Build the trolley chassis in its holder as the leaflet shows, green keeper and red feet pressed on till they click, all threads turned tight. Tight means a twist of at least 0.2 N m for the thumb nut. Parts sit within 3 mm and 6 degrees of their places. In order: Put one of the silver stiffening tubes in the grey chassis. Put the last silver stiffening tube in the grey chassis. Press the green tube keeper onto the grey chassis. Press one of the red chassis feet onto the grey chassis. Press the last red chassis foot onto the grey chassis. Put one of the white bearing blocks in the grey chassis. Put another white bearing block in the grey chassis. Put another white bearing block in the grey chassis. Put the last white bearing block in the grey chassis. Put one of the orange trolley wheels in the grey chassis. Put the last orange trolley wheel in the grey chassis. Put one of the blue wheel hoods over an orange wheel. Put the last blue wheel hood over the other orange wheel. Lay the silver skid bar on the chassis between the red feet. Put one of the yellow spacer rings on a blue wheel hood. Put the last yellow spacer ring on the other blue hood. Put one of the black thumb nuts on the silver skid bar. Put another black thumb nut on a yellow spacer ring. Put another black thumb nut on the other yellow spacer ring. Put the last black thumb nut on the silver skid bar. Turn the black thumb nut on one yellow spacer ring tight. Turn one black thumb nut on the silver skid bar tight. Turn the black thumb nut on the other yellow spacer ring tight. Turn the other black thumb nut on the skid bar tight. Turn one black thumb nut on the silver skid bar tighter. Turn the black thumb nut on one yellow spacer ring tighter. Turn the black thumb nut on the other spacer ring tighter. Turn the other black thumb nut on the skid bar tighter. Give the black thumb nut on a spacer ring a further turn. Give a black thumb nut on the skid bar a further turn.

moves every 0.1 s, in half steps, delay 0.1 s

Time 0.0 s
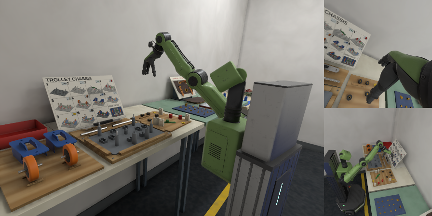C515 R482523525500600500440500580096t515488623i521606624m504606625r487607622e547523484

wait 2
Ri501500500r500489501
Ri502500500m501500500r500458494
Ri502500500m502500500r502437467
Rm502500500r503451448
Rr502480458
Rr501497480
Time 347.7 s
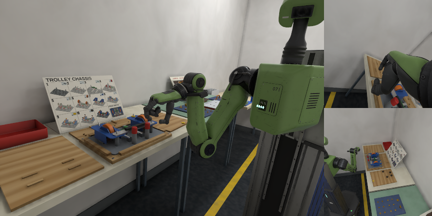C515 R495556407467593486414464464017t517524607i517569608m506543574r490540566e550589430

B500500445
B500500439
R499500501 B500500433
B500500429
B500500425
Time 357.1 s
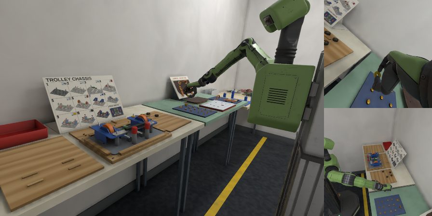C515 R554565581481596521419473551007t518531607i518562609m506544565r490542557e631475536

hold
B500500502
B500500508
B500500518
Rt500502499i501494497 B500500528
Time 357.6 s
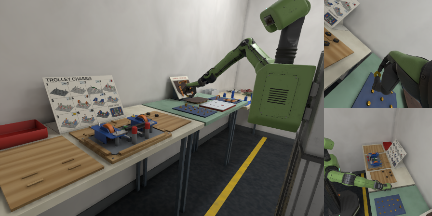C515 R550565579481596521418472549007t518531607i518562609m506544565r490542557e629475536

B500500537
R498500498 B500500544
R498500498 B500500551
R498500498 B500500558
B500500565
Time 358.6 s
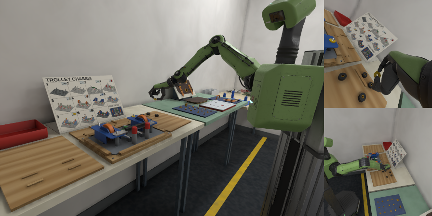C515 R485565528473596510404473507007t518530607i518561608m506544565r490542557e575475525

B500500581
B500500580
B500500579
B500500576
B500500572
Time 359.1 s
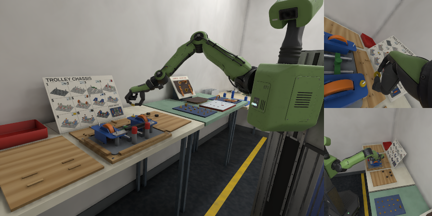C515 R457565476472596501407473476007t518530607i518561608m506544565r490542557e545475505

B500500567
B500500562
B500500555
R501500501 B500500548
B500500540
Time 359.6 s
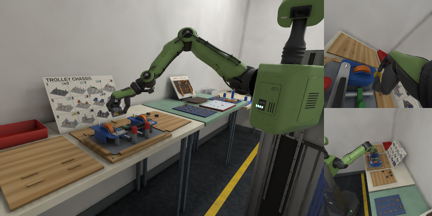C515 R448565439472596495414473456007t518530607i518561608m506544565r490542557e528475484

B500500532
R501498502 B500500523
B500500515
R501498504
hold
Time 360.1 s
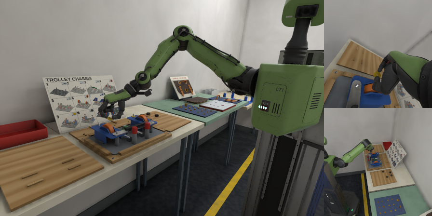C515 R447565428472596493417473451007t518530607i518561608m506544565r490542557e523475477

hold
hold
hold
R483506514496502491500
R463512531495506482500
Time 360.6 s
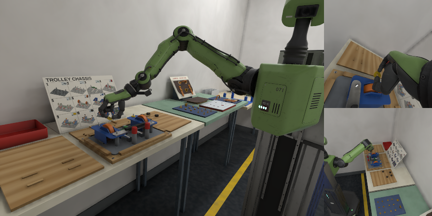C515 R446565430475596492416474452007t518530607i518561608m506544565r490542557e522476478

R450514544495508474500
R446512552496510472500
R446508557499512469500
R451506553501512473500
R464522540504512481500
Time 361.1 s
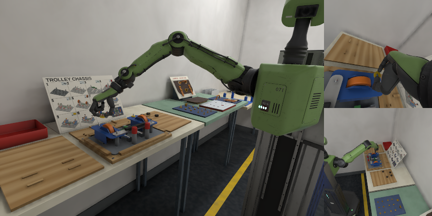C515 R434568444500600490408496461007t518530607i518561608m506544565r490542557e516484473

R479540523507512488500
R489544509507510496500
R496536501504506499500
R500520500503504501500
hold
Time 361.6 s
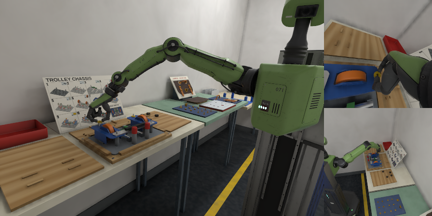C515 R431577447505600494405503468007t518530607i518561608m506544565r490542557e512490468

hold
hold
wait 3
Rt499504497
hold
hold
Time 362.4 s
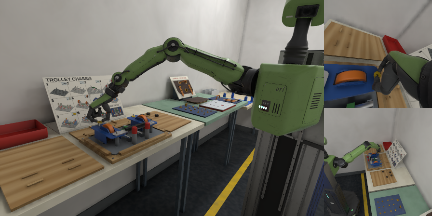C515 R431577447504600494405502468007t518530607i518561608m506544565r490542557e512490468

R500502500498504497500
R497500499496506493500
R497500499497508492500
R497500499496508493500
R497498499496508493500
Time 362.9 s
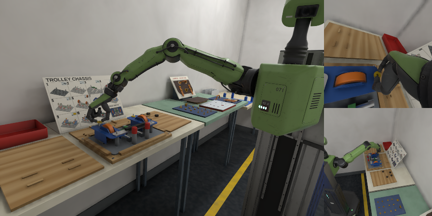C515 R431577447509599491404506473007t518530607i518561608m506544565r490542557e512491467

R497498499496508493500
R498502501
R500506500500502500500
R500508500500502500500
R502508499
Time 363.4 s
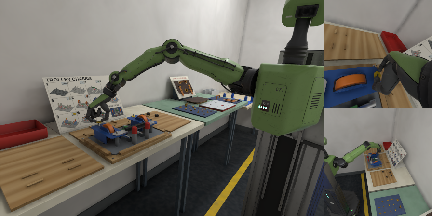C515 R430578447512599489403509478007t518530607i518561608m506544565r490542557e511492466

hold
hold
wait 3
R499498498
hold
R499500498500500500500
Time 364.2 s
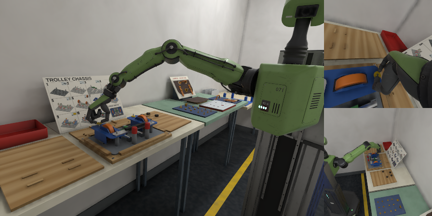C515 R430578447512599489403509478007t518530607i518561608m506544565r490542557e511492466

hold
hold
R500506500500502500500
R500512500
R500514500500504500500
R500514500500504500500
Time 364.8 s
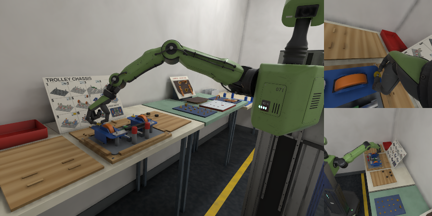C515 R430580447511599489403509479007t518530607i518561608m506544565r490542557e510493465

hold
hold
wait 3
Rt500502499i500497499
Rt500499500i500500501
Rt500498500i500502500
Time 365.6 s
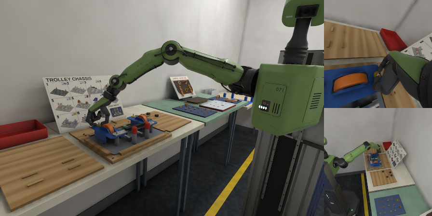C515 R430581447511599489402509481007t518531607i518561608m506544565r490542557e510494465

Rt500497500i500503500
Rt500496500i500505500
Rt499494500i499508500m500500502r500499502
Rt499497500i498508500m500499505r500499505
R500502500i498507500m500499507r500499505
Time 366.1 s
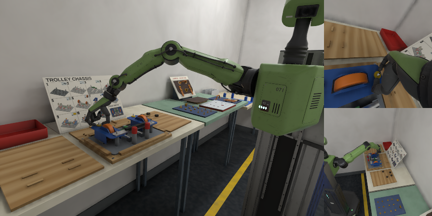C515 R430581447511599489402509481017t517524607i518568607m506544567r490541559e510494465

Rm500500506r500499505
Rm500500504r500499504
R500486500498498501500
R500460500496494501500m500500501r500500502
R500444500494492499500i500498500
